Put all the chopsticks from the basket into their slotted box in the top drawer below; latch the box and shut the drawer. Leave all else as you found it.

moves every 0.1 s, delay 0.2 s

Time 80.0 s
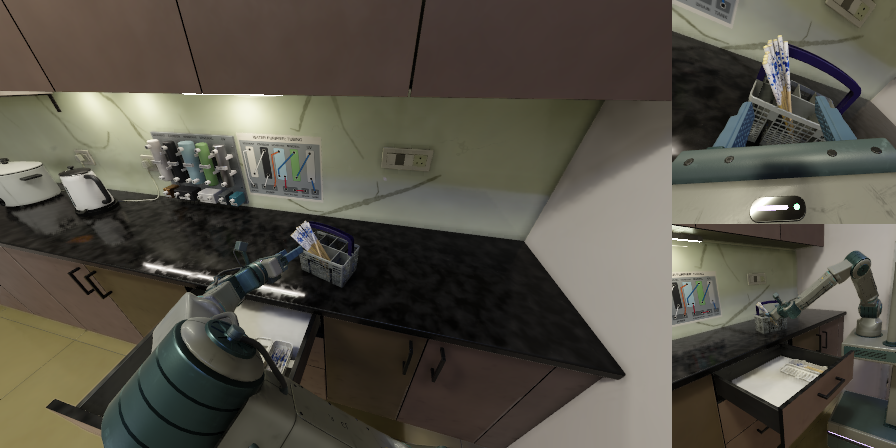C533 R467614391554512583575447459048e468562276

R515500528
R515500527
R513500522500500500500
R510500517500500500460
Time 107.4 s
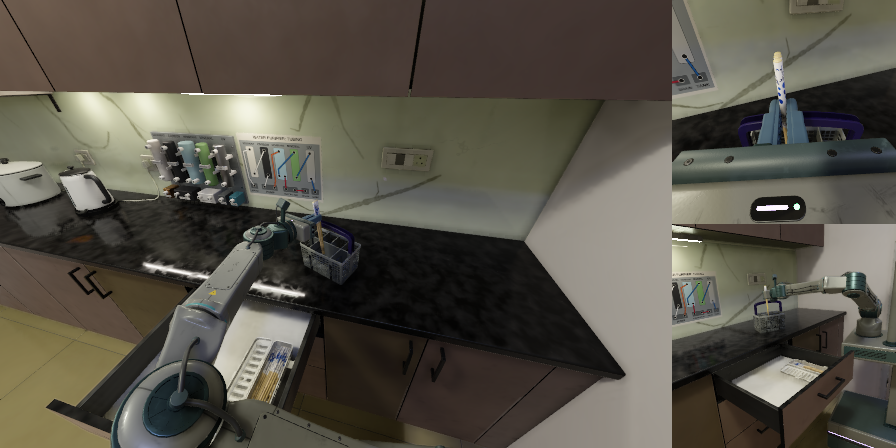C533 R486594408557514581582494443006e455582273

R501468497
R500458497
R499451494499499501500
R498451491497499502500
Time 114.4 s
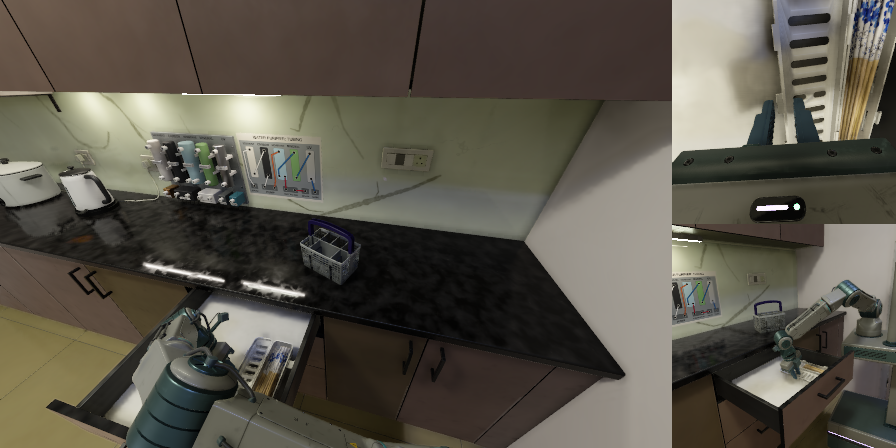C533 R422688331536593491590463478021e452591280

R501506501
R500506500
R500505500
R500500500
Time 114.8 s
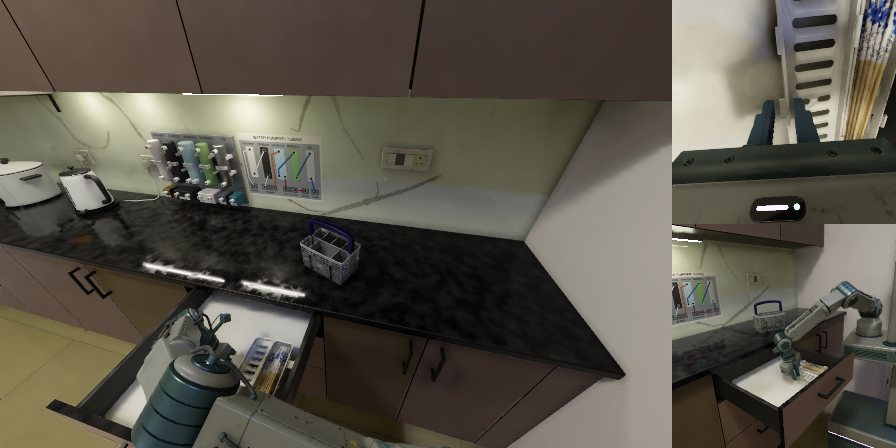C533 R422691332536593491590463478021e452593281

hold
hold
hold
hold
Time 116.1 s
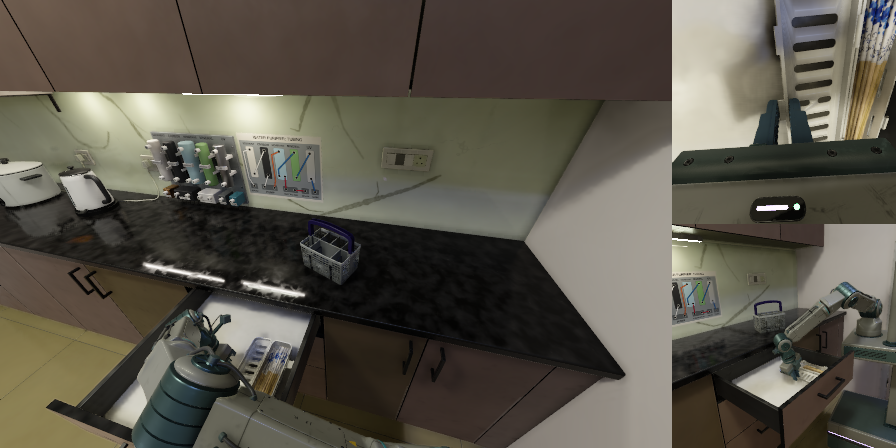C533 R422691332536593491590463478012e452593281

hold
hold
R497498501
R494496502
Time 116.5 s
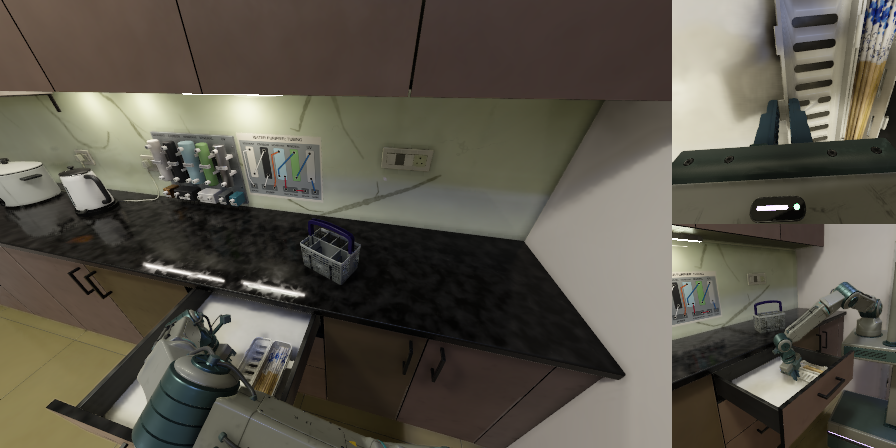C533 R422691332536593491590463478011e452593281

R490490503
R488484503
R491478502500500501500
R498474501500500502500
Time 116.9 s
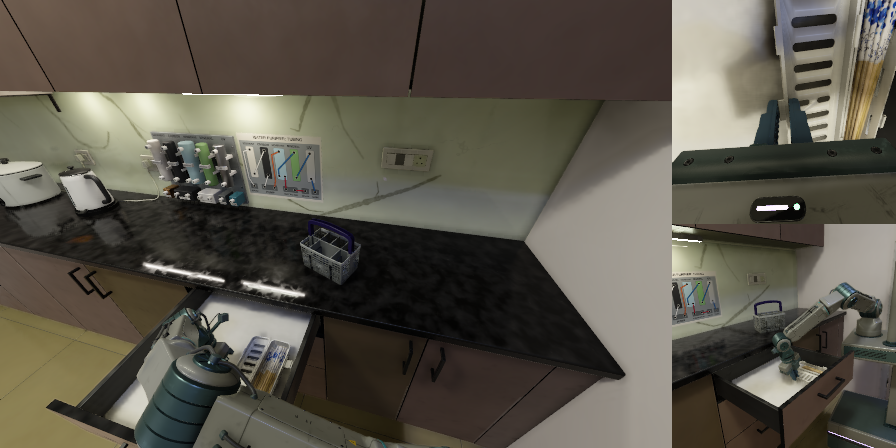C533 R419688333536593491590463478012e452593282

R506471499502500507500
R511472497503500513500
R516475496504500517500
R519479496505501518503
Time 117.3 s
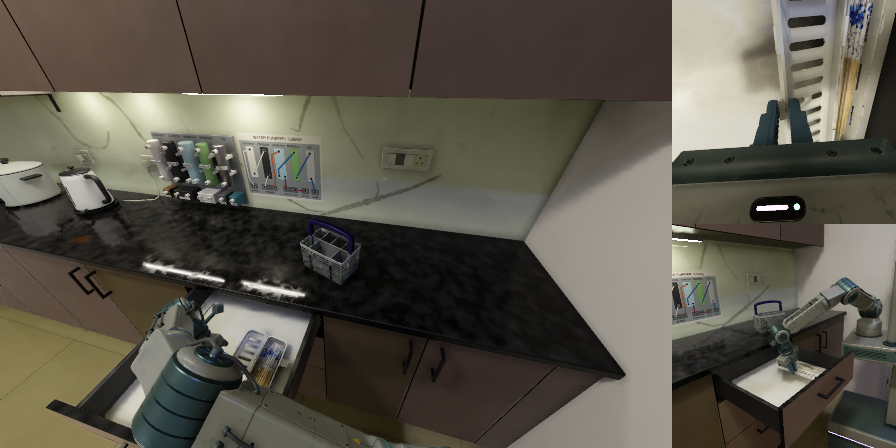C533 R419679333531595492592468477012e455585280

R521483495505501517500
R523485494505500516500e532457490
R522490494504500516500e533463496
R521493494503500515500e533468502
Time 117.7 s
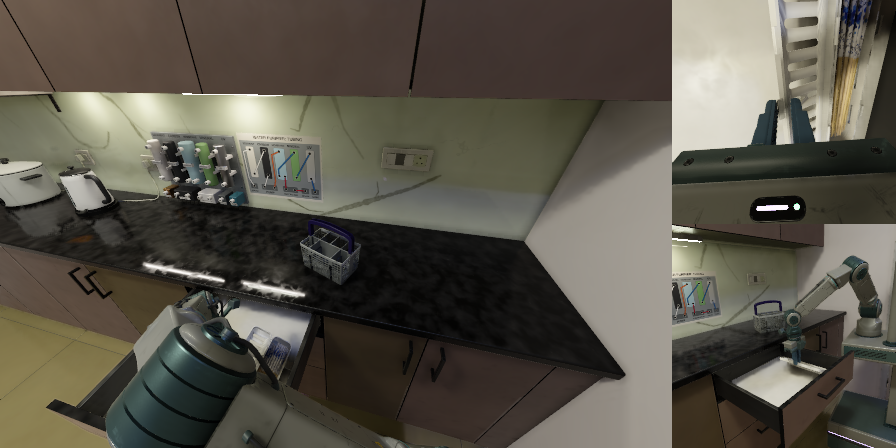C533 R426670331506600498597494476015e466563275

R521495496503500512500
R520497496503500509500
R516499496502500506500
R512500497501500503500
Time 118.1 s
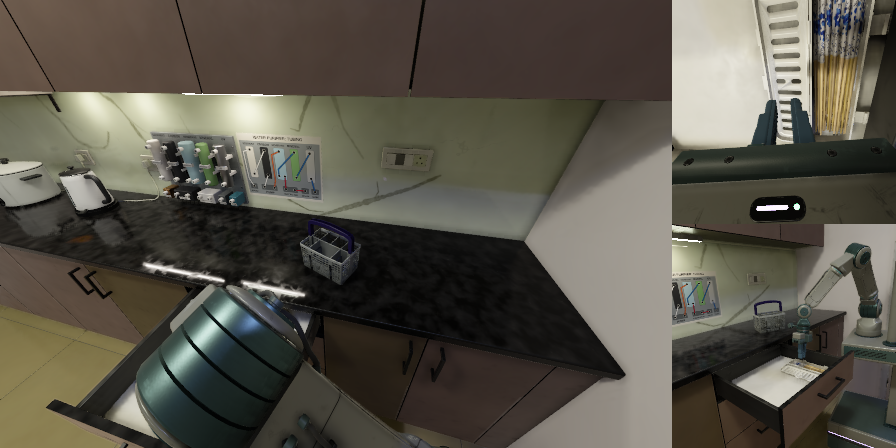C533 R436667329483598504596518476015e483547275

R506501498500500501500
hold
hold
hold
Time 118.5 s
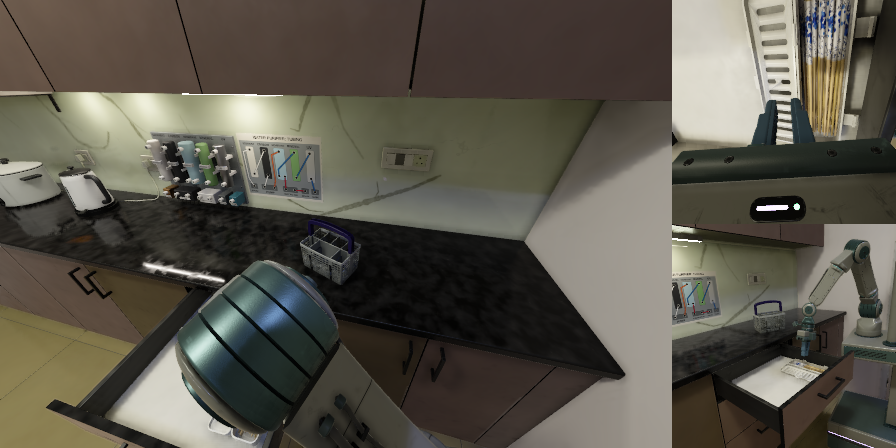C533 R440667327478597506595522477015e486545276

R497502501499500498500
R495505501498500495503
R491509502498500491500
R489511503497500488500
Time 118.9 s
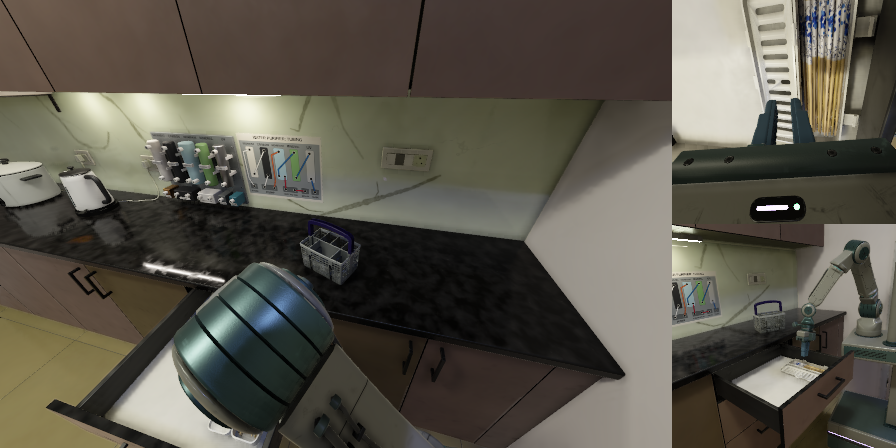C533 R439668328482598504595519476018e483547276

R487512504496500485500
R486514504496500484505
R486514503496500484500
R485514503496500484500
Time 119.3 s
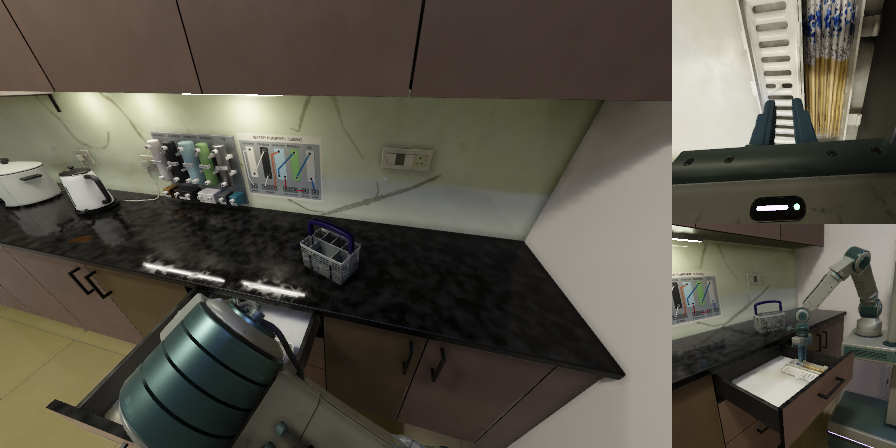C533 R435672329499600500597501476023e474555274

R486513504496500483500
R486514504496500484500
R485519504496500487500
R485523503497500490500
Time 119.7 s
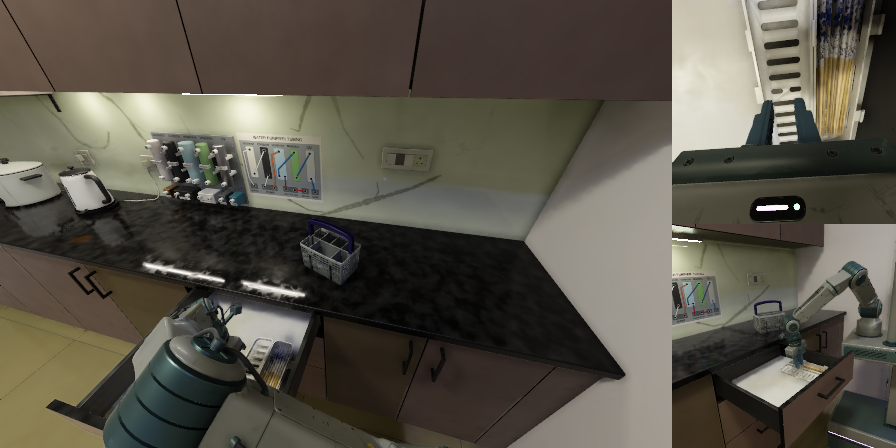C533 R429678331524597494594476476023e461571275

R489521503498500494500
R492515502
R496507501500500500500
hold
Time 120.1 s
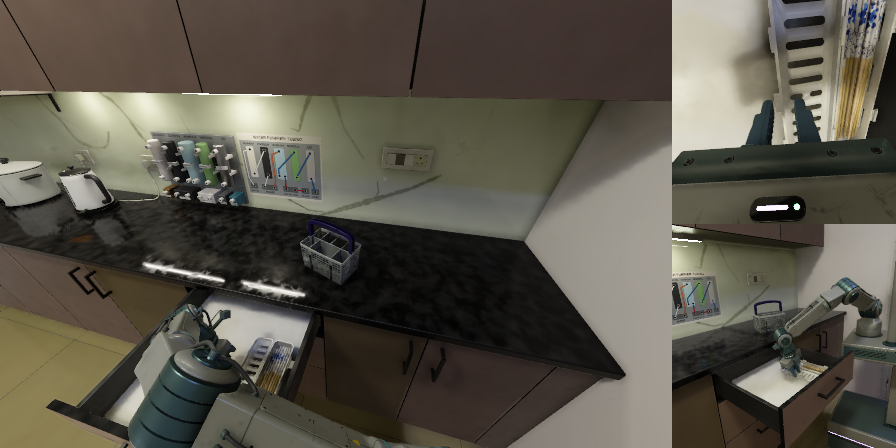C533 R423686332536593491590463477023e454588280

hold
hold
R501500500
R502502500
R502504499500499499500
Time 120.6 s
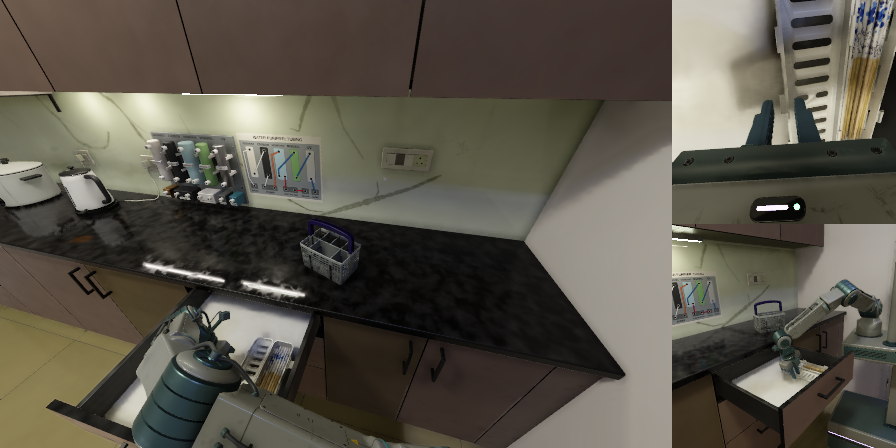C533 R422687332536593491590463477023e453590281

R503505499
R502505499
R502505500
R501506500e498505497
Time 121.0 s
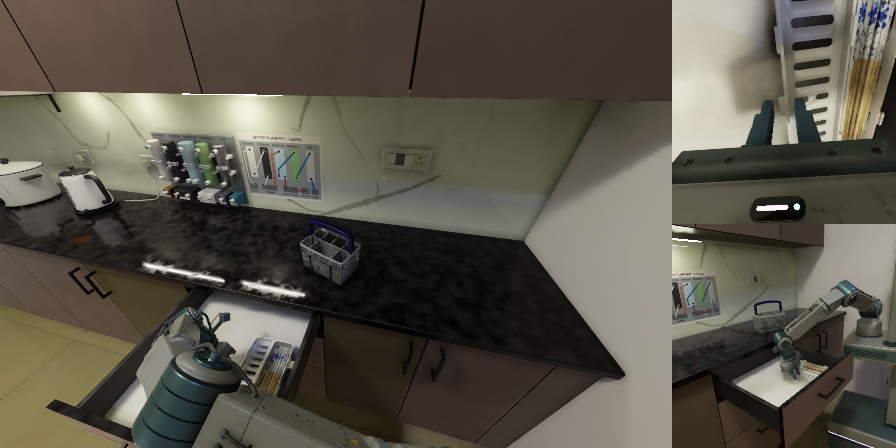C533 R423689332537593491590462478023e453591281

R500506500
R500500500
hold
hold
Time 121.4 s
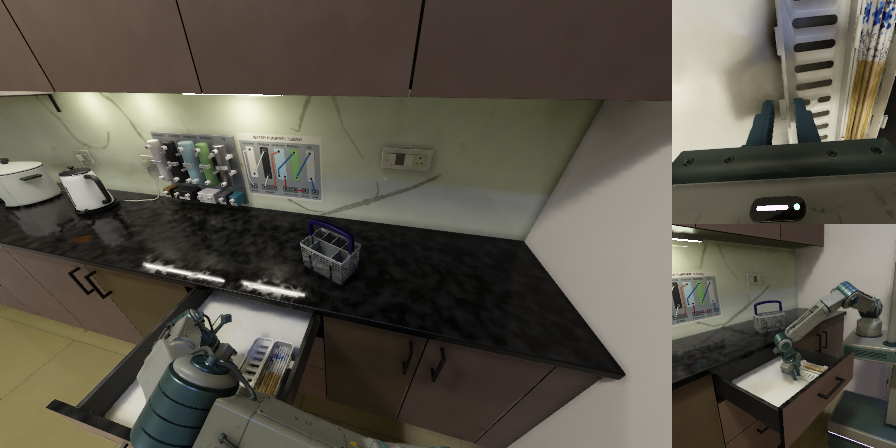C533 R423691332537593491590462478022e452592281

hold
hold
hold
R500500500500500500497
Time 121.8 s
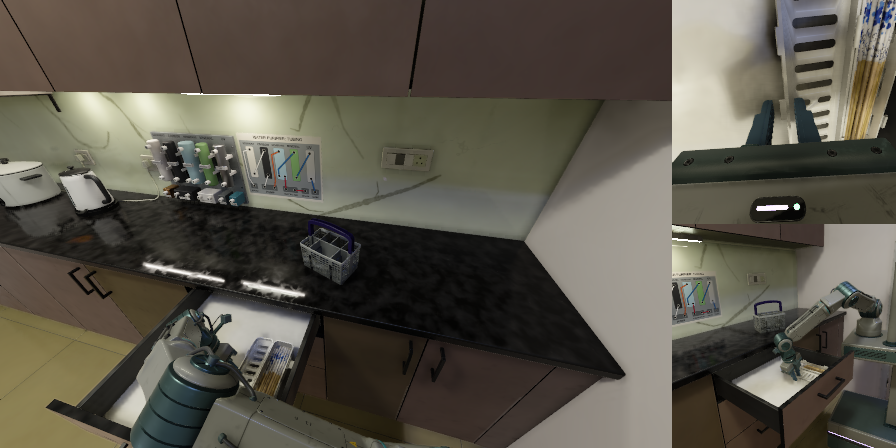C533 R423691332537593491590462478023e452592280

R500501500
hold
R500501500500500500497
hold
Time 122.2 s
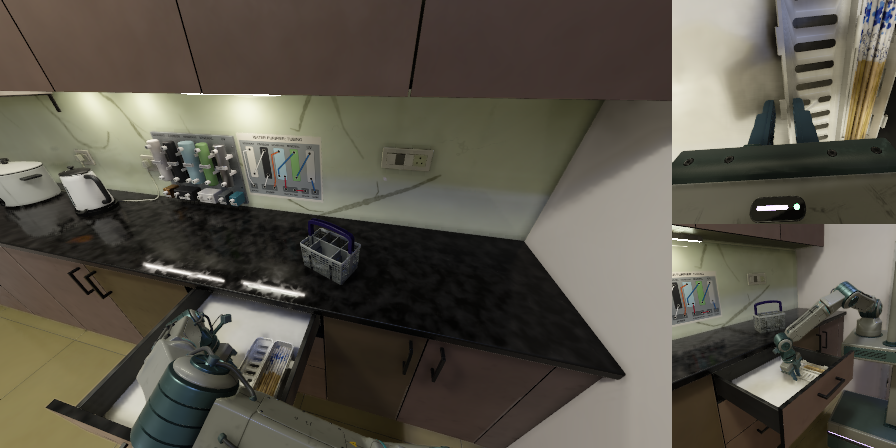C533 R423691332537593491590462478020e452592280

R500500500500500500497
hold
R500500500500500500497
hold
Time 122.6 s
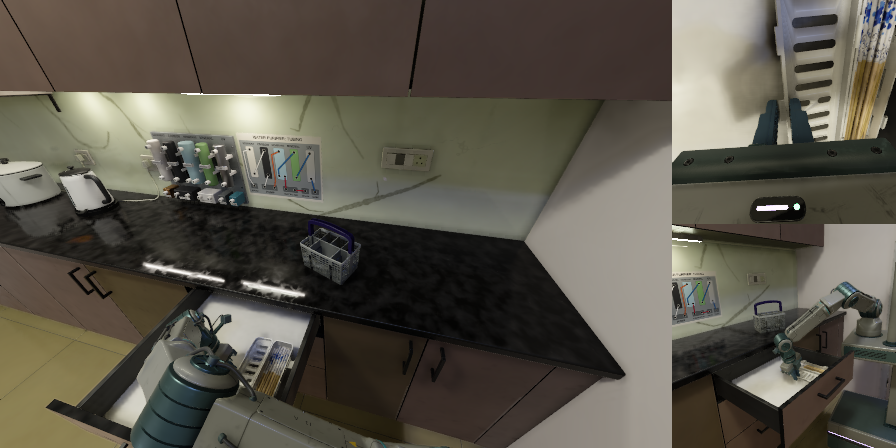C533 R423691332537593491590462478013e452592281

hold
hold
hold
R497498500500499501500
R494495501
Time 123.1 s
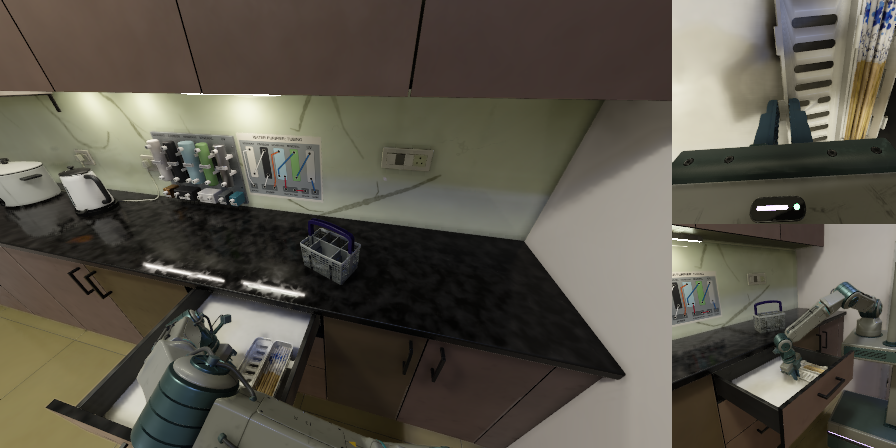C533 R423691332537593491590462478012e452592281

R490490502
R488486503
R490486502500500500496
R496490501500500500509
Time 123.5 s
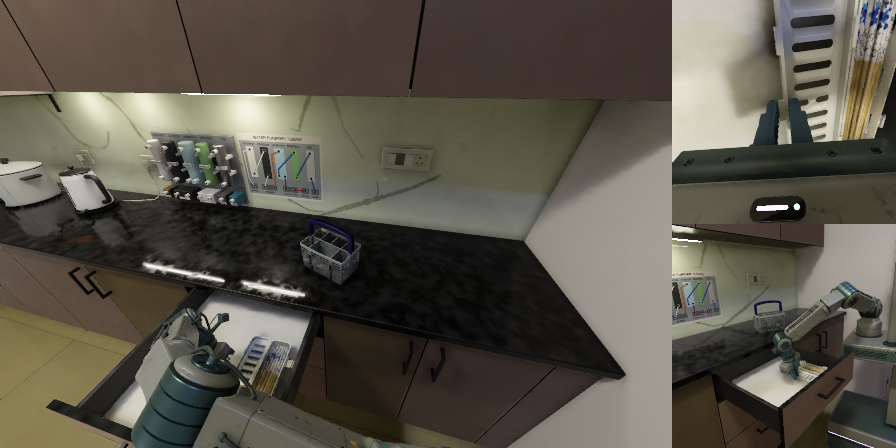C533 R421689332536593491590463479012e452592281

R499495500
R500498500
hold
hold
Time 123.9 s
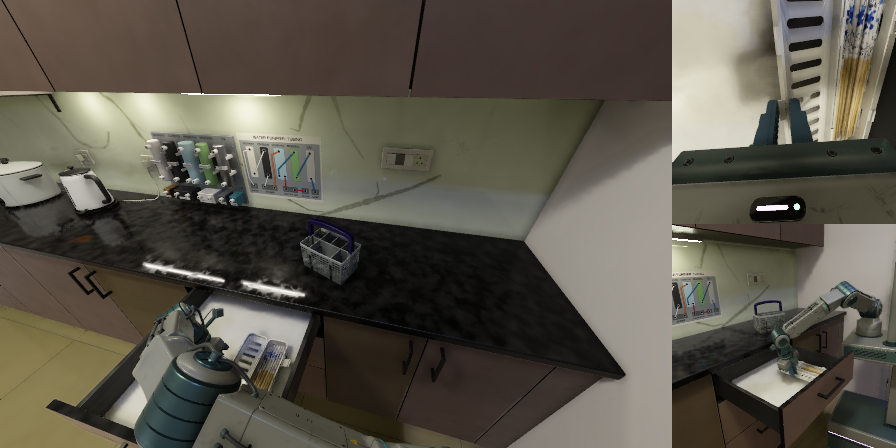C533 R418685333536593492590463479012e452592282

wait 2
R501494500501501502500
R502487500501501505500
R504481500502500510500
R506480499503500513500
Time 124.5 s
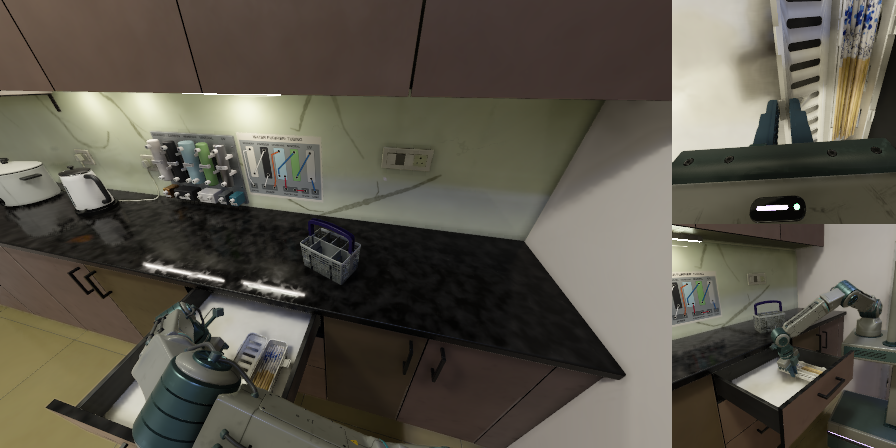C533 R418683333534594492591465478012e453591281

R509480498504500514500
R511481497504500515500
R514482497504500517500
R515483496504501518497
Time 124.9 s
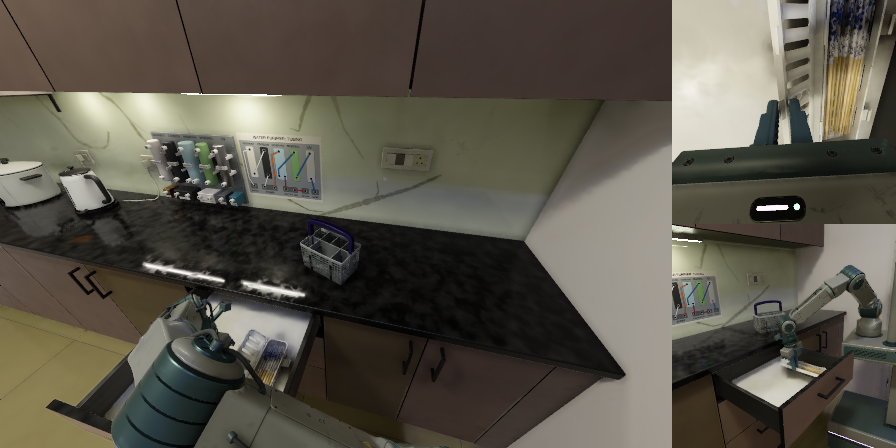C533 R421675332516599496596484477012e459575277

R515487496504501515500
R512491498504500511500
R506497499502500506497
R502499500
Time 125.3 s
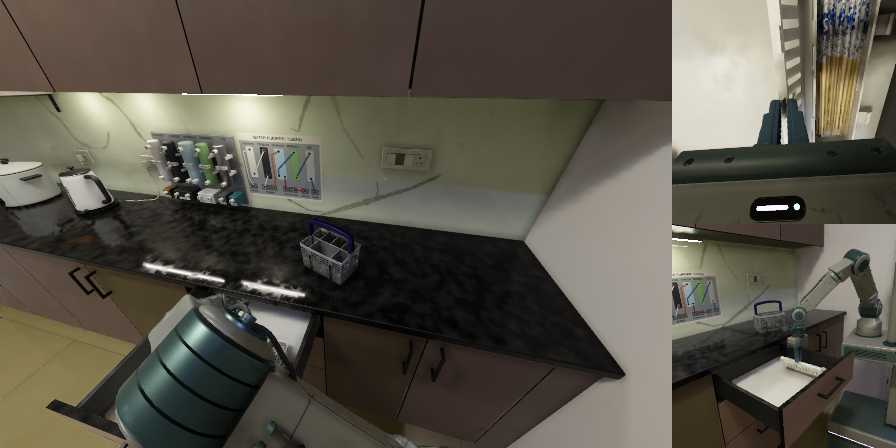C533 R427669331492600502597508476007e471557275

hold
R500500500500500500500
R503499499
R506497498500500501509
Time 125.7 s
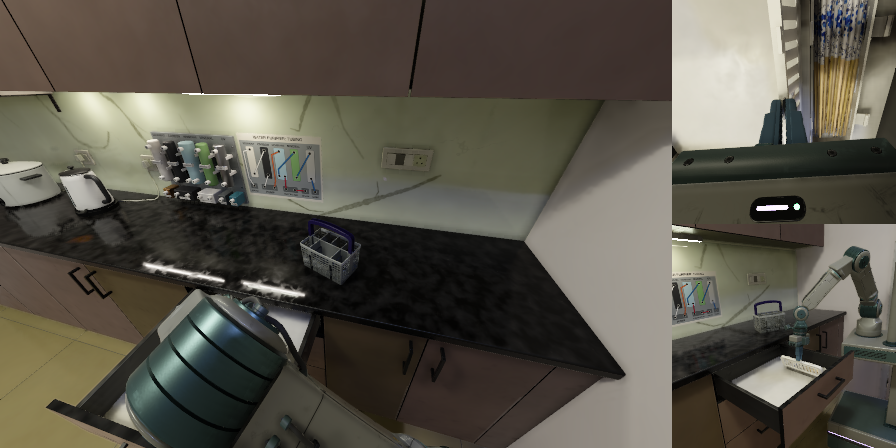C533 R428669331489599503596512476004e474554275

R510495497
R514495497500500502500
R516496497501500503500
R517497496501501504500
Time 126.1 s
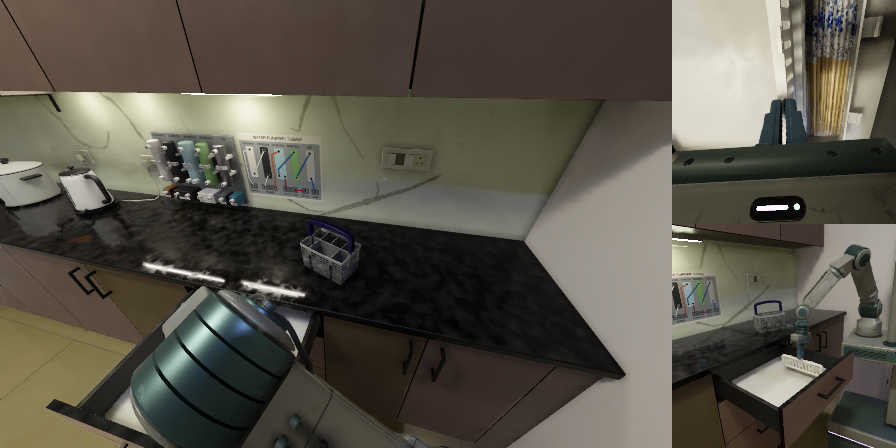C533 R431667330488599503596513476004e477552274

R515499496501500504500
R512500497501500504497
R507500499501500503500
hold
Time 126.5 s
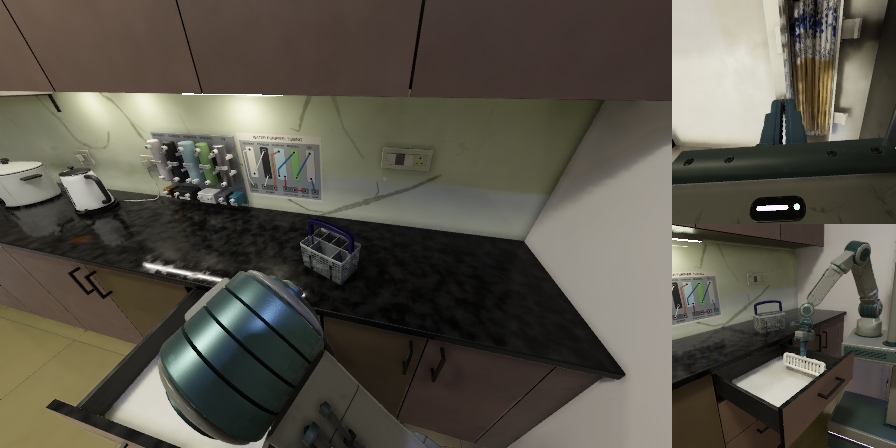C533 R438667328481598505595519477003e484546276

R501500500500500500509
hold
hold
hold
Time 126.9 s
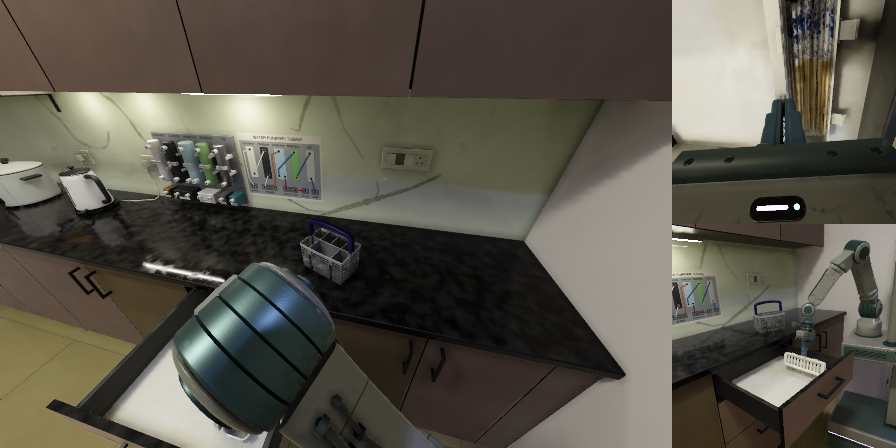C533 R439667328480598505595520477002e485545276

R500500500500500500509
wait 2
R500500500500500500540
R500500500500500500540
R500500500500500500513
hold
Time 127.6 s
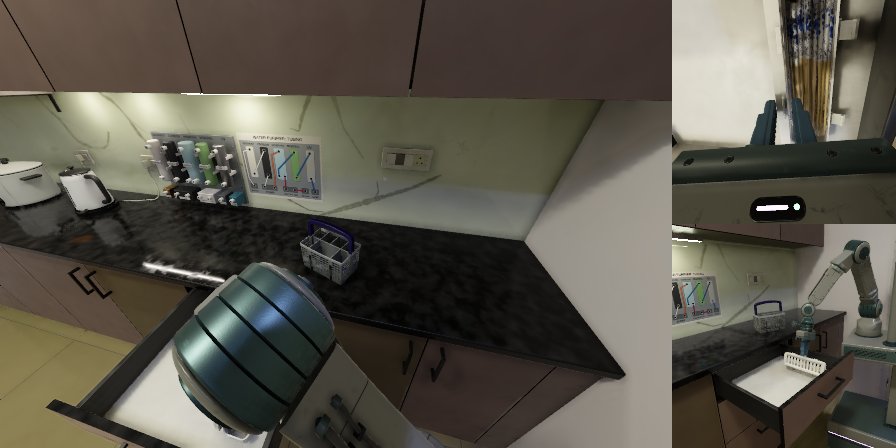C533 R439667328480598505595520477032e485545276

hold
R500505500500500502500
R500512500501500504500
R507519498501500506500
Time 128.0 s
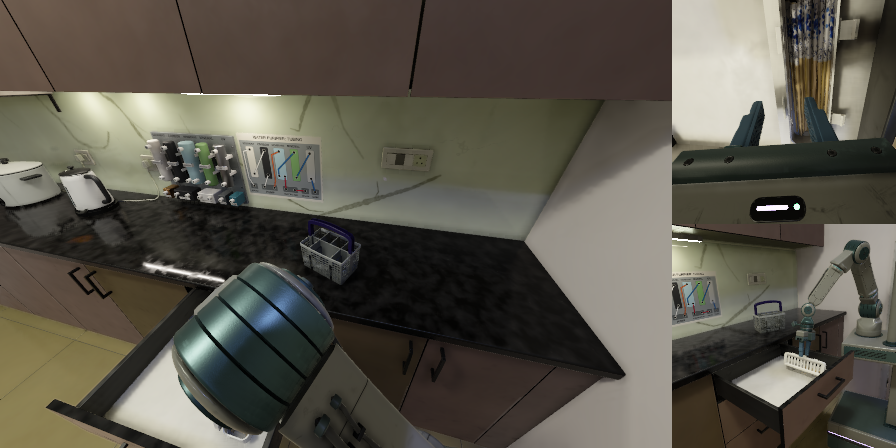C533 R439667328480598505595521477045e485545276

R514522496501500507500
R513519497501500506500
R506514499501500505500
R500509499501500503500
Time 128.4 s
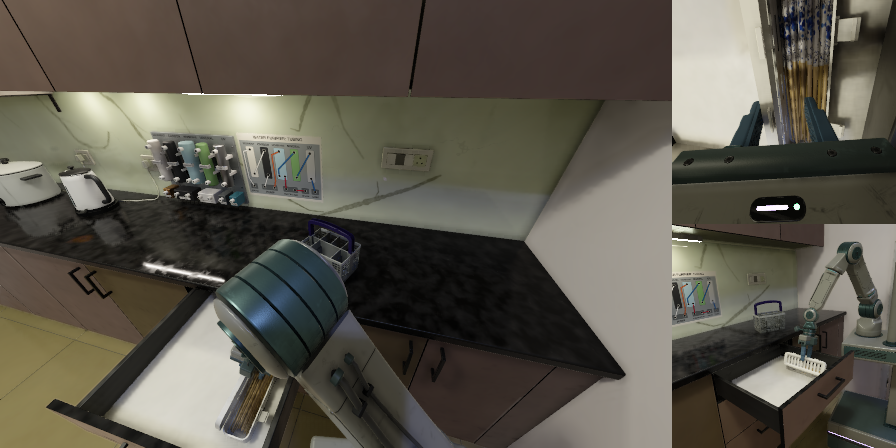C533 R442676327471595507593530477045e490546288

R500505500500500501540
R499502500500500500540
R499501500500500500540
R500500500500500500518
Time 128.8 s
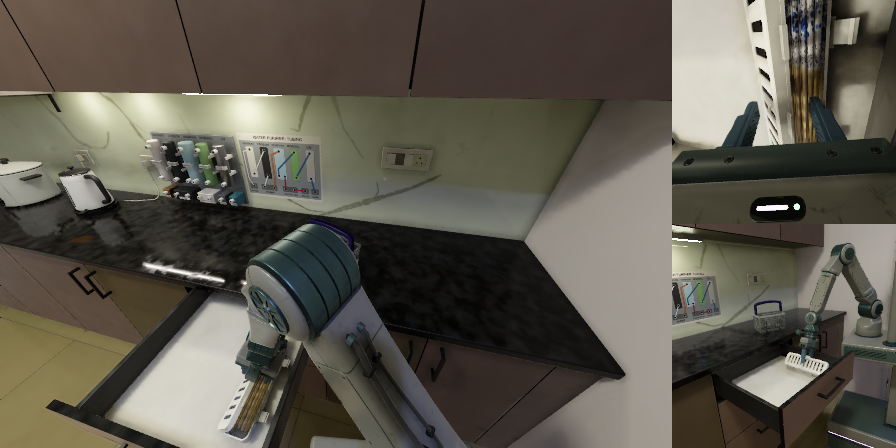C533 R443678327468595508592532477072e492546293

hold
hold
hold
R498501500
R497503501
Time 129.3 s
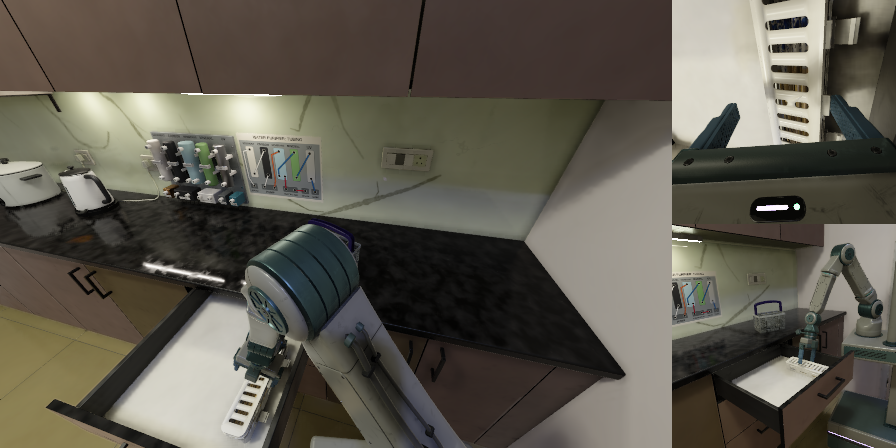C533 R442679327469595508592532477104e492547293

R497507501
R498510501500500498500
R499511500499500497500
R498509499499500496500
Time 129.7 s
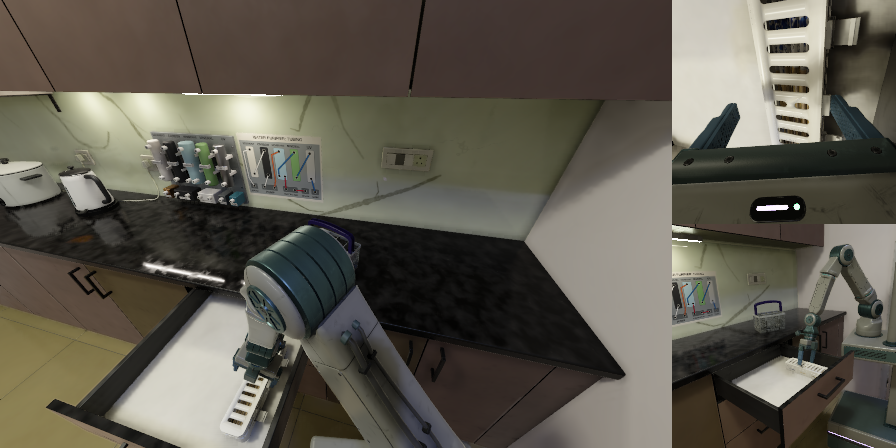C533 R441681327469595508592532477104e491548294

R502509500498500492500
R504507499497500487500
R504504499498500490500
hold
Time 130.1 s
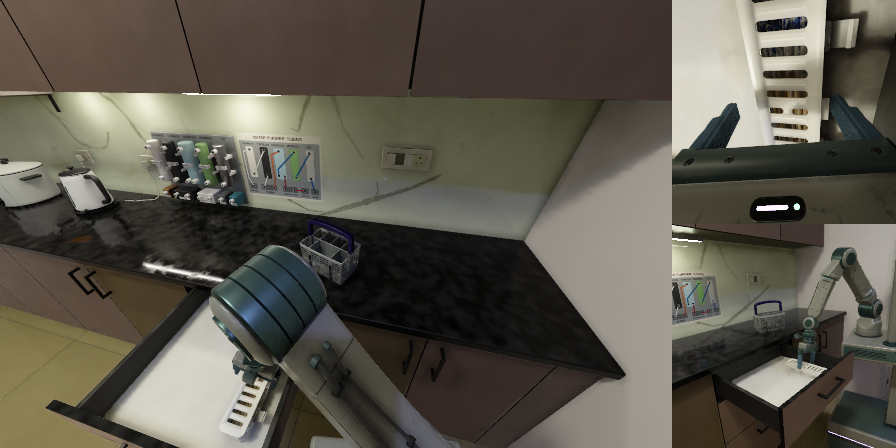C533 R442685327481598504595520476103e479553286

R502500501500500499500
hold
hold
R501501501501501498500
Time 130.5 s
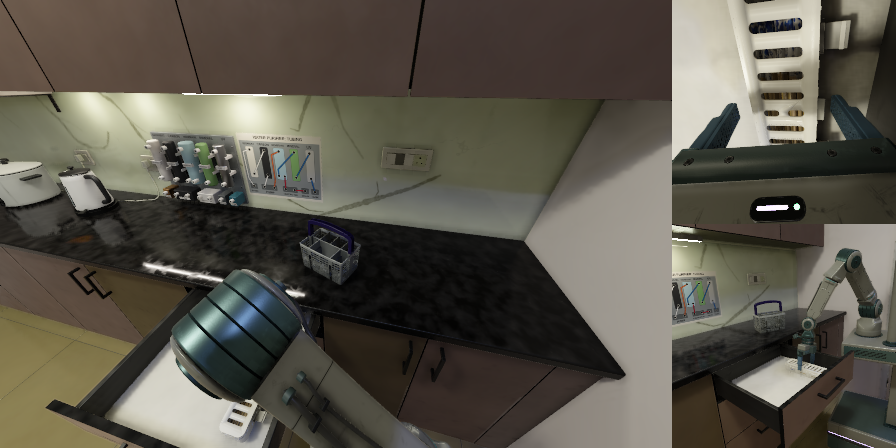C533 R442685327485599504596516476103e477554283

R501504501503501495500
R500507500506501492500
R501508502509501489500
R503509509511501488500
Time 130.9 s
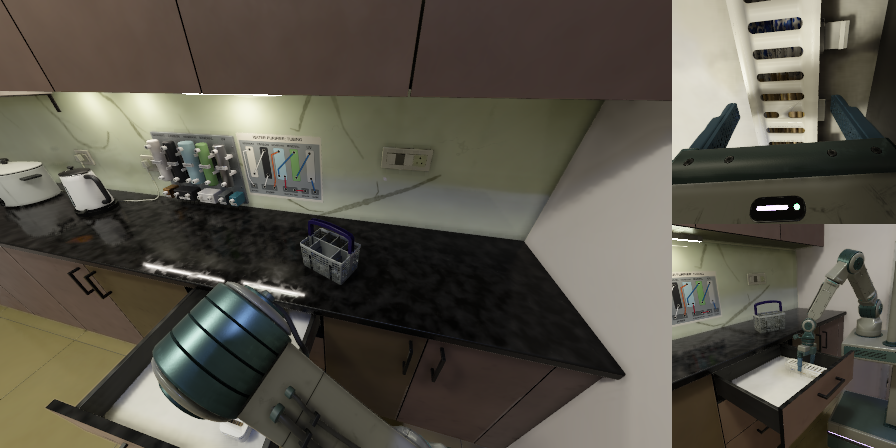C533 R443686327490599507596512476103e474556280

R505509516513500489500
R507508522512500493500
R507505524510500497500
R507503522506500499500
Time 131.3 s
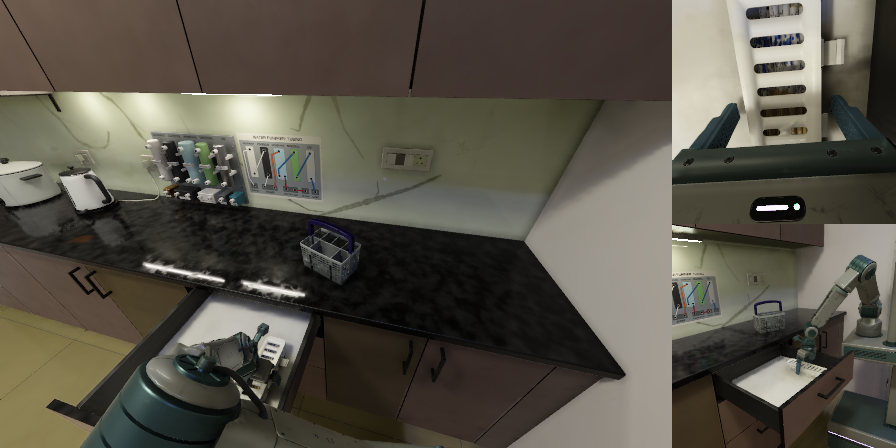C533 R444690332505597523597500476103e463565267

R505501518
R503496511
R502490506
R500487503
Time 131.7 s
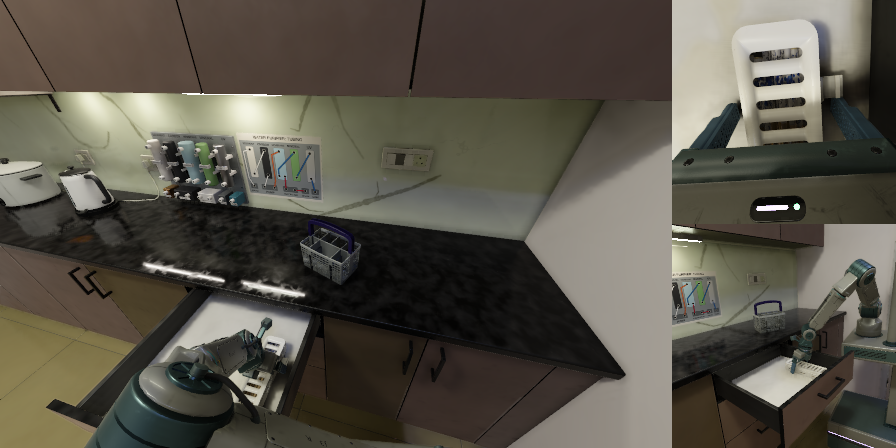C533 R446691340507595530597500476103e461569268

R499487504
R500489505499500500500
R502492505497500500500
R503497507494500501500
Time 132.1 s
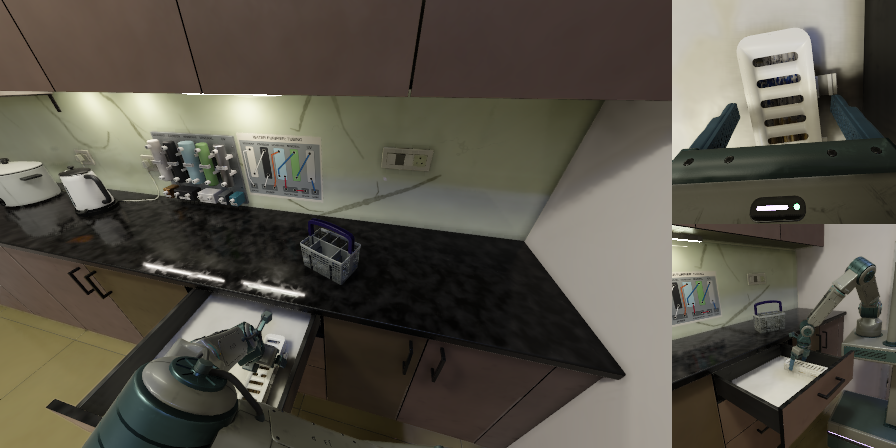C533 R446686342507595530597501476103e462567267

R501501508492500502500e506497524
R501502508492500503500e505499523
R501502505494500502500e505499518
R500501503497500501500e503499511
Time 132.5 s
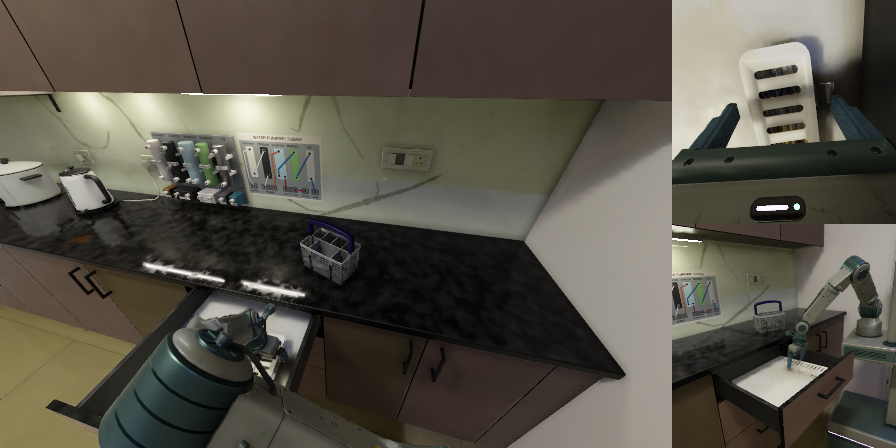C533 R447685345505598520597500476103e465565276

R500500501e501500504
Re500500501
R501500500500500500467
hold
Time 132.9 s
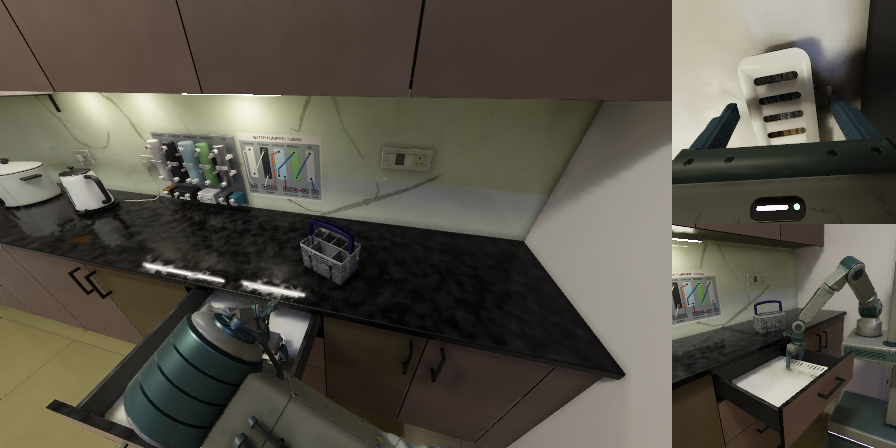C533 R447686346504598517597500476103e466565278

hold
hold
hold
hold
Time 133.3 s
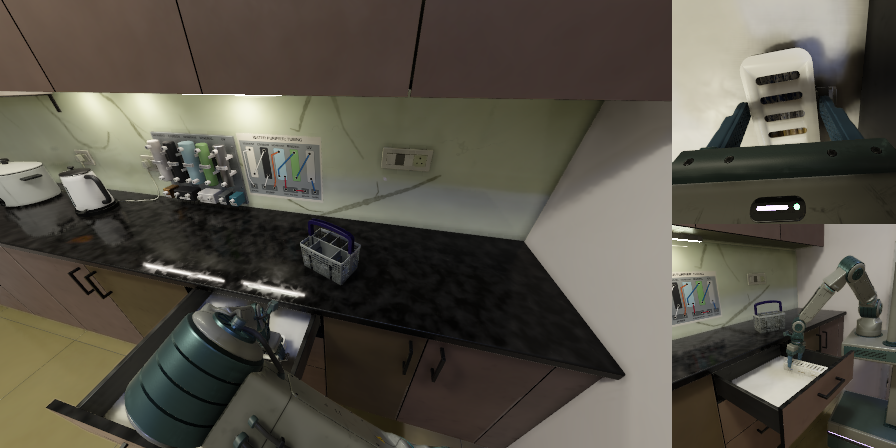C533 R447685346504598517597500476078e466565279

R500500500500500500518
hold
hold
hold
R500500496501499500500
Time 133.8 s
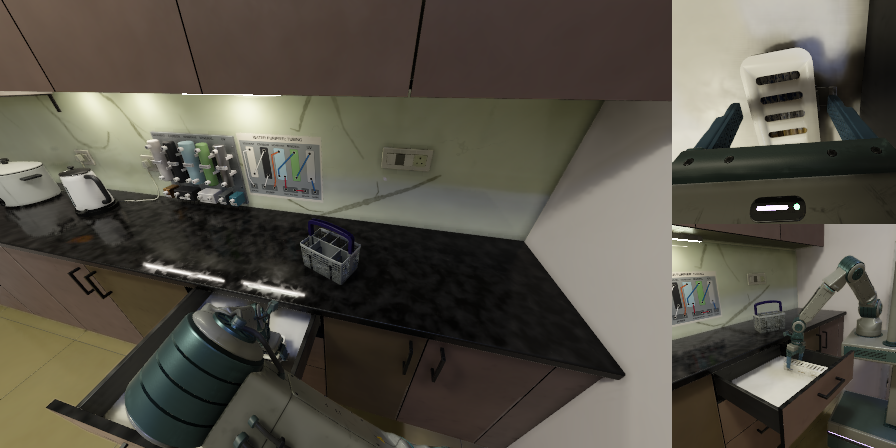C533 R447686346504598517597500476096e466565279

R500501488502497499500
R500504482505495498500
R499509481508494498500
R501512489508496498500
